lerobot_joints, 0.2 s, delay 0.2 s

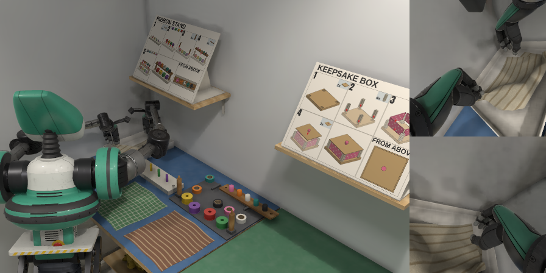R joints 103 38 -75 49 80 -60 -1, 770 -317 70, -1 1 -100, 98 18 -1, 22, tips 16 28 124, 21 65 126, 4 65 125, -12 66 122, -28 68 109. L joints 107 -7 -87 61 47 -73 81, 661 -171 77, 12 -14 -98, -99 -9 -10, 0, tips 14 -46 123, 22 -48 125, 5 -49 125, -13 -47 122, -28 -48 110. Torso joints 113. Base. Camera -1342 -419 1165, 88 -8 -47, -9 -100 1
{"right_j1.pos": 102.7, "right_j2.pos": 38.1, "right_j3.pos": -74.7, "right_j4.pos": 48.7, "right_j5.pos": 80.5, "right_j6.pos": -59.7, "right_j7.pos": -1.1, "right_grip.pos": 23, "right_thumb_x.pos": 15.6, "right_thumb_y.pos": 28.5, "right_thumb_z.pos": 124.2, "right_index_x.pos": 21.0, "right_index_y.pos": 65.3, "right_index_z.pos": 125.5, "right_middle_x.pos": 4.4, "right_middle_y.pos": 65.1, "right_middle_z.pos": 125.4, "right_ring_x.pos": -12.3, "right_ring_y.pos": 65.6, "right_ring_z.pos": 122.0, "right_little_x.pos": -27.5, "right_little_y.pos": 67.7, "right_little_z.pos": 109.2, "left_j1.pos": 106.8, "left_j2.pos": -7.1, "left_j3.pos": -87.3, "left_j4.pos": 61.1, "left_j5.pos": 47.4, "left_j6.pos": -73.3, "left_j7.pos": 81.3, "left_grip.pos": 0, "left_thumb_x.pos": 13.6, "left_thumb_y.pos": -46.2, "left_thumb_z.pos": 123.2, "left_index_x.pos": 21.8, "left_index_y.pos": -47.6, "left_index_z.pos": 124.8, "left_middle_x.pos": 4.9, "left_middle_y.pos": -49.1, "left_middle_z.pos": 125.0, "left_ring_x.pos": -12.7, "left_ring_y.pos": -47.4, "left_ring_z.pos": 121.8, "left_little_x.pos": -28.0, "left_little_y.pos": -48.5, "left_little_z.pos": 109.6, "t1.pos": 113.3, "forward.pos": 0.0, "left.pos": 0.0, "turn_left.pos": 0.0}

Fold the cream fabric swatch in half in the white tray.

{"right_j1.pos": 101.1, "right_j2.pos": 35.3, "right_j3.pos": -77.4, "right_j4.pos": 43.8, "right_j5.pos": 82.7, "right_j6.pos": -55.2, "right_j7.pos": -3.4, "right_grip.pos": 22, "right_thumb_x.pos": 15.4, "right_thumb_y.pos": 28.6, "right_thumb_z.pos": 124.3, "right_index_x.pos": 21.0, "right_index_y.pos": 65.4, "right_index_z.pos": 125.6, "right_middle_x.pos": 4.4, "right_middle_y.pos": 65.0, "right_middle_z.pos": 125.4, "right_ring_x.pos": -12.3, "right_ring_y.pos": 65.5, "right_ring_z.pos": 122.0, "right_little_x.pos": -27.5, "right_little_y.pos": 67.5, "right_little_z.pos": 109.2, "left_j1.pos": 106.9, "left_j2.pos": -7.1, "left_j3.pos": -87.3, "left_j4.pos": 61.2, "left_j5.pos": 47.5, "left_j6.pos": -73.4, "left_j7.pos": 81.3, "left_grip.pos": 0, "left_thumb_x.pos": 19.7, "left_thumb_y.pos": -75.8, "left_thumb_z.pos": 107.0, "left_index_x.pos": 18.6, "left_index_y.pos": -30.1, "left_index_z.pos": 116.7, "left_middle_x.pos": 5.0, "left_middle_y.pos": -40.2, "left_middle_z.pos": 120.4, "left_ring_x.pos": -12.7, "left_ring_y.pos": -47.3, "left_ring_z.pos": 121.8, "left_little_x.pos": -28.0, "left_little_y.pos": -48.5, "left_little_z.pos": 109.6, "t1.pos": 112.6, "forward.pos": 0.0, "left.pos": -0.1, "turn_left.pos": 0.0}
